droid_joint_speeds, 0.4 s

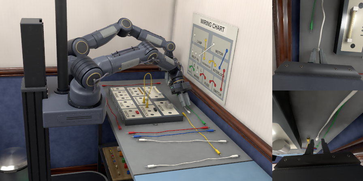R joints -24 90 4 37 -61 83 -57, 634 -41 42, 17 -62 -77, 97 26 0, 24. L joints 21 67 24 49 -33 68 -88, 644 269 61, 0 -21 -98, -100 1 0, 10. Torso joints 534. Base. Camera -104 -1508 750, 27 89 -37, 96 -27 6

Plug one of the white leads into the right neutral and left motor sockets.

[0.11, 0.01, -0.05, 0.06, -0.03, -0.13, 0.00, 0.78, 0.00, 0.00, 0.00, 0.00, 0.00, 0.00, 0.00, 1.00, 0.000, 0.000, 0.000, 0.000]
